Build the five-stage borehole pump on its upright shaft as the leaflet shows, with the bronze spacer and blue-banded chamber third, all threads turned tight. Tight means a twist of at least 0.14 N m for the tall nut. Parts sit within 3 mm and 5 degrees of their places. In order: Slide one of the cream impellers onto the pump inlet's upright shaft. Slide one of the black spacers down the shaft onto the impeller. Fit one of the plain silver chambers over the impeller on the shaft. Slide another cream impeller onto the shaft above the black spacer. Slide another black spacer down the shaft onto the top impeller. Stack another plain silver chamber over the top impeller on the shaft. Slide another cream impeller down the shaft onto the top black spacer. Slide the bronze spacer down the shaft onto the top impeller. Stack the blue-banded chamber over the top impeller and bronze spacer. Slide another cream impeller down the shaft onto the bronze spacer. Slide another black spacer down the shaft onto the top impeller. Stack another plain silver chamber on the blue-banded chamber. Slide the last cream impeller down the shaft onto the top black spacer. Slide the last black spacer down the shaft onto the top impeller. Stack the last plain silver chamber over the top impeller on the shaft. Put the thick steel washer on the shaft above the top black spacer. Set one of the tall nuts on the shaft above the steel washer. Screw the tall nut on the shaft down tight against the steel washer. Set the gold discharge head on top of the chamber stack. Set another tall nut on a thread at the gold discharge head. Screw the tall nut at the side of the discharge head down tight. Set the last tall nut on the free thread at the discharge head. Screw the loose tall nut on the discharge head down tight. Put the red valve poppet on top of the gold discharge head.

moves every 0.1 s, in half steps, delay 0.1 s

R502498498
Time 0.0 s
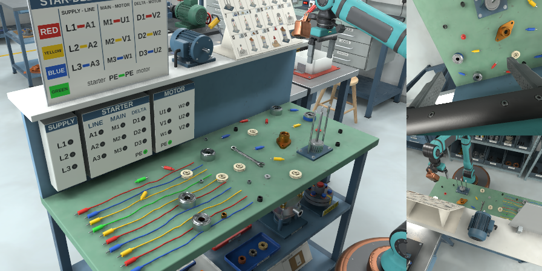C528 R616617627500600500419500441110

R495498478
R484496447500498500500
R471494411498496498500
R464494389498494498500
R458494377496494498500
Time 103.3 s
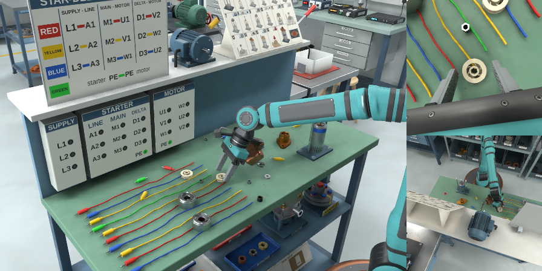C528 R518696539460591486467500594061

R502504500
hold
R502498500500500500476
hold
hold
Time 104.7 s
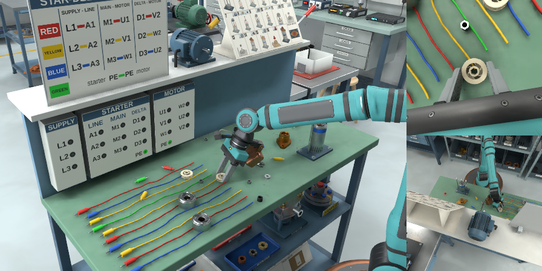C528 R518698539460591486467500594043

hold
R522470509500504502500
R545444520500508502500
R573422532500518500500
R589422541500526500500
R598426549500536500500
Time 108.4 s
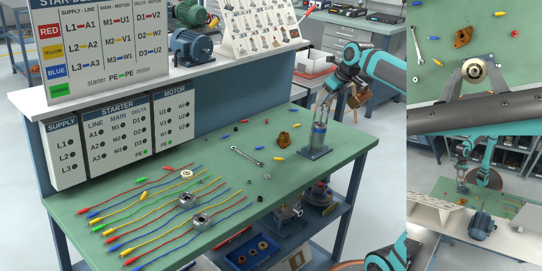C528 R614646588473591533577500564043

R500518496
R502530498
R502540498
R502544498
R502552498
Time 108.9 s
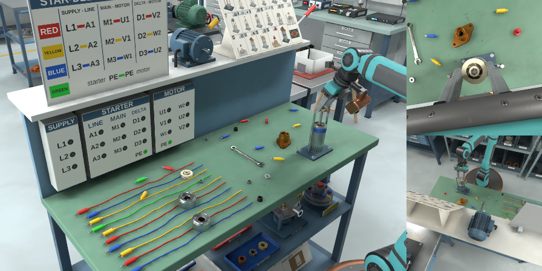C528 R614652588473591532576500565043

R502560498
R500556498
R500542498
R502530498
R502522498
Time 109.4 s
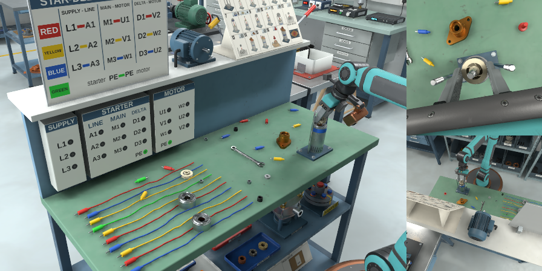C528 R614663588473591532576500565043

R502514498
hold
hold
R500500498500500500510
R500500498500500500505
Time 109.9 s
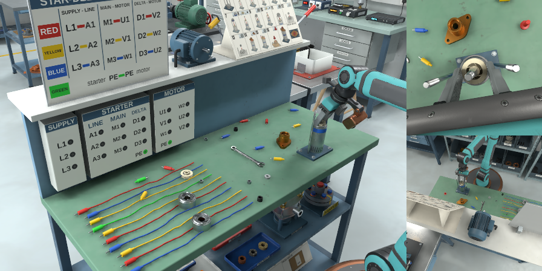C528 R614666588473591532576500565044

R504496494
R521482477
R537464457
R546438447
R538416453
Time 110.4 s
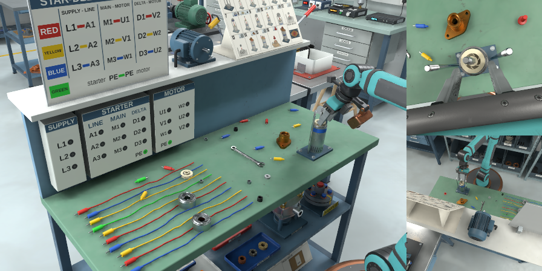C528 R618662583473591532576500565048

R515396476500498500500
R488390502
R447412532500494500500
R414446553500490500500
R392476566500486500500
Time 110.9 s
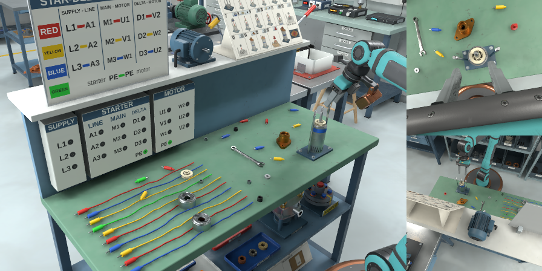C528 R616641582472591532575500566048

R384492572500486500500
R382502572500486500500
R382510570500486502497
R386524568500486502500
R390538566500486502497
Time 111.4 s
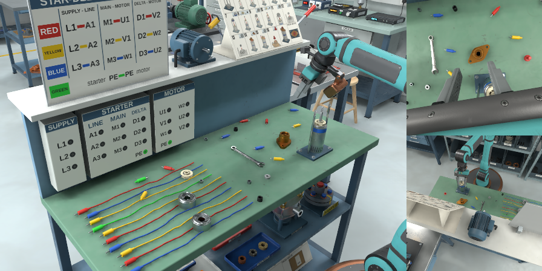C528 R590641598470591528567499574045

R396558563500486502500
R402572559502486502500
R412586553502488502500
R418594549500488502495
R420600547500488502500
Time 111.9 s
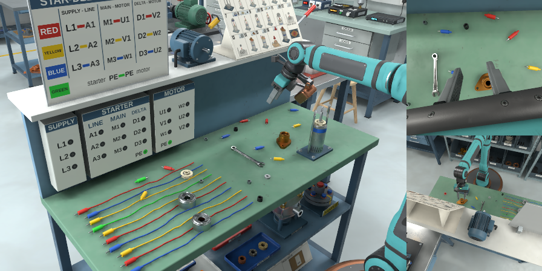C528 R568656612466591525560500580038

R420602547500488500497
R422600547502490500500
R424596546500490500500
R429580542500492502500
R435564538500494502500
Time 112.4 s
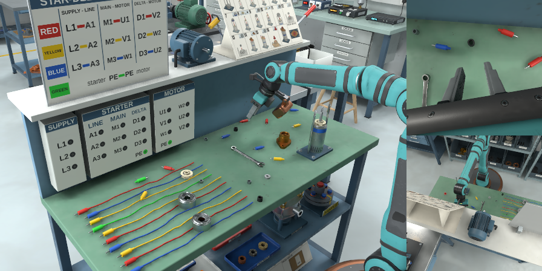C528 R551678623465591522552500585035

R441546534
R449534528
R465520519
hold
hold
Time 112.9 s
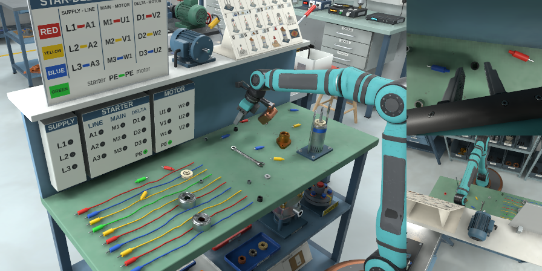C528 R539688630464591521551500586035

hold
hold
R496514502
R492530504
R492538504
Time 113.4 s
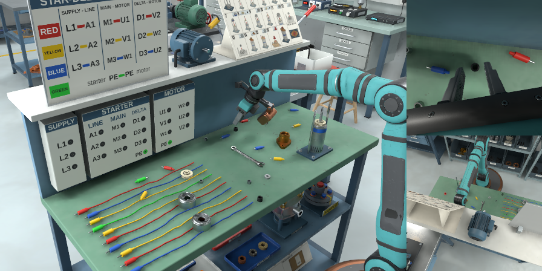C528 R538689631463591521551500586035

R498532502
R502526498
R502522498
R500514498
hold
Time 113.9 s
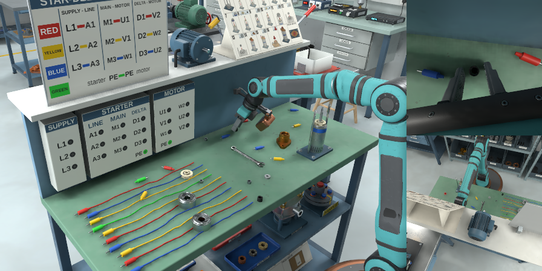C528 R538697631463591521551500586035

hold
R502498498500498500476
hold
hold
hold
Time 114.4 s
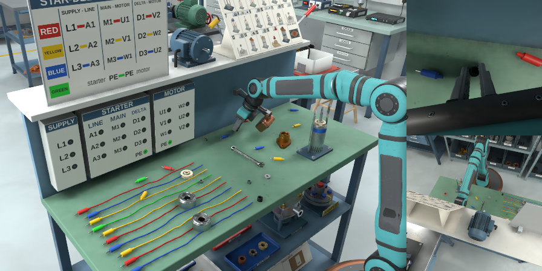C528 R538697631463591521550500587017

hold
R502498500500500500493
R502498500500500500504
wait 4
R518472489500502500500
R539444477500504500500
R561416464502508500500
R575410456500510500500
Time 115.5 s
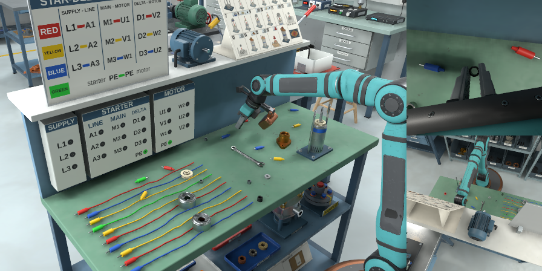C528 R542691629463591522551500586017

R584412453500514500500
R588414453500516500500
R588414451500518498500
R588414451500518498500
R588416451500518500500
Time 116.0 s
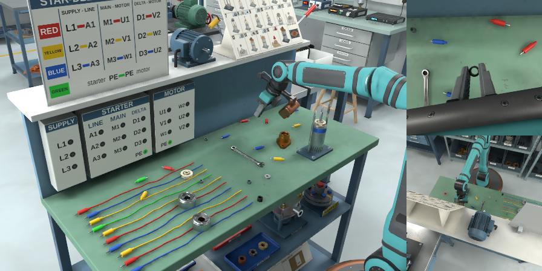C528 R560672618466590526561500579017

R590416451500518500500
R590416451500516500500
R588414451500516498500
R590418451500516498500
R594424449500516500500
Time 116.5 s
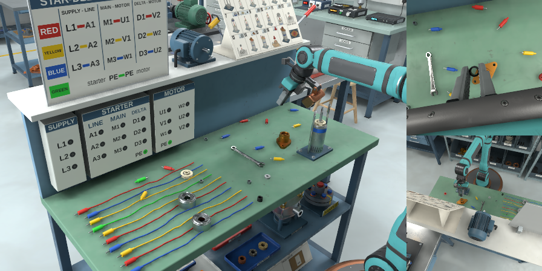C528 R580653607470590531571500570017

R600440443500514500500
R606458439500510500500
R608478438
R604494439
R586510449498502498500
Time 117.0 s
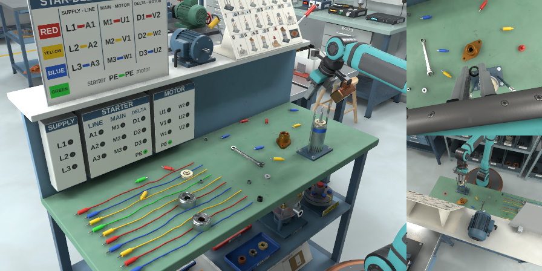C528 R603643594472590533577500564017

R563518464
R535516481
R514508490
R504500496
hold
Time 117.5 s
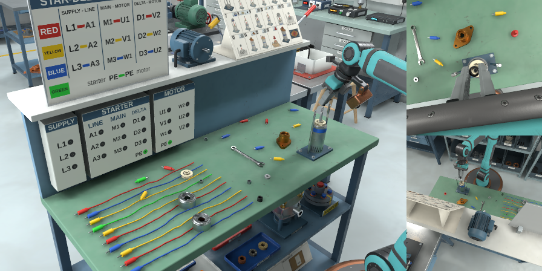C528 R614646588473591532577500564017

hold
R502500500
R502504500
R502518498
R502534498
R502546498
R500552498
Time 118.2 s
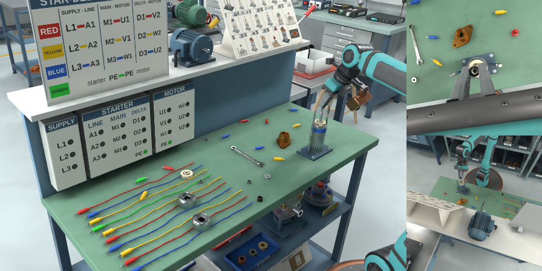C528 R614649588473591532577500564017

R500552498
R502550498
R502542498
R502530498
R502516498
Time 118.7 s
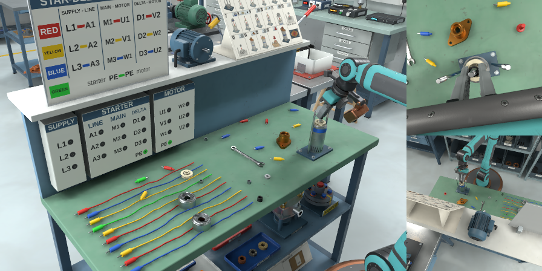C528 R614660588473591532577500564017

hold
hold
R500500498500500500510
R500500498500500500506
hold
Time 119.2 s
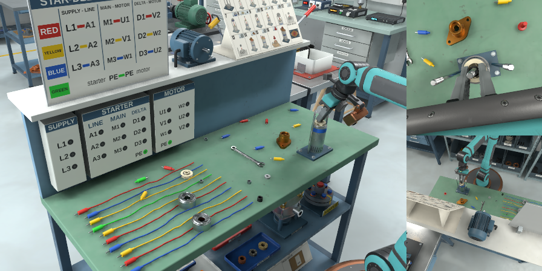C528 R614663588473591532577500564023

hold
R504496494
R523488475
R540480449502500500503
R542474425502496500500
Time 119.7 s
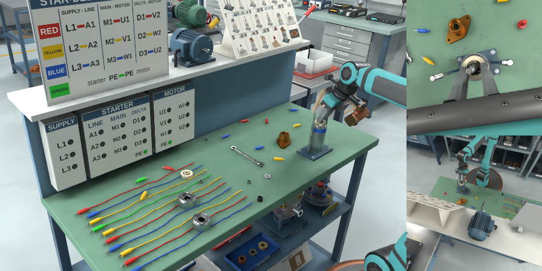C528 R616662586473591532577500564023

R527478411500492500503
R477492415500484500500
R429508422500478500505
R394518428498472500500
R382520432498472500504
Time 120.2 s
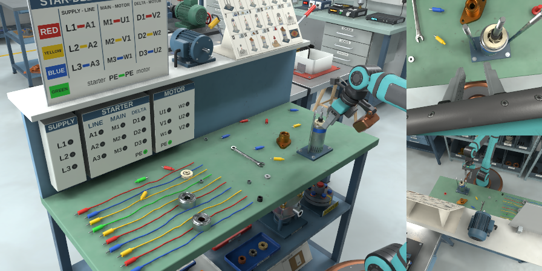C528 R612660568470590530570499571034

R378520432498470500500
R378522432500470502505
R378522432500470502500
R378522432498470502504
R378520432498470502500
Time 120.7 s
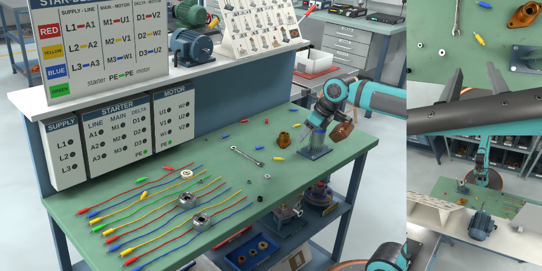C528 R585665553465591523553499585047

R378522432498470502504
R378522430498470502500
R378522430498470502505
R378520430498470502500
R380520430500470502504
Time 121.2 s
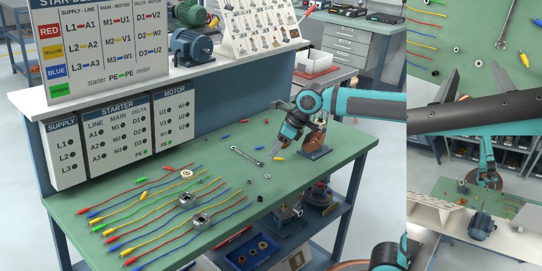C528 R558670538460591514532499595056

R380520430500470502500
R380520430498470502504
R378522430498470502500
R378522430498470502505
R380522430500470500500
